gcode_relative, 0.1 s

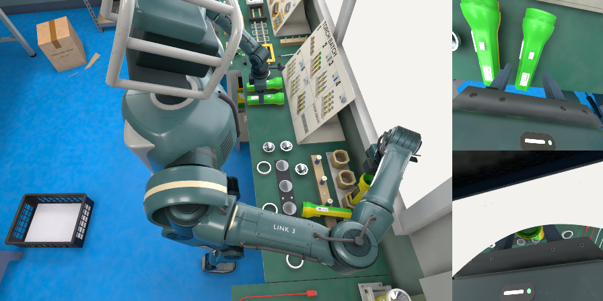R 538 -91 205, 0 -1 -100, 0 -100 1, 53. L 282 407 55, 7 0 -100, -9 -100 0, 62. Base. Camera 147 -432 1007, -3 52 -86, 100 -5 -7

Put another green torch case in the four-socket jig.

T1 G91 G1 X0.1 Y0.5 Z-7.0 A0.0 B0.0 C0.0 S43.1
T2 G91 G1 X0.1 Y0.0 Z-8.9 A0.0 B-0.1 C-0.2 S51.1
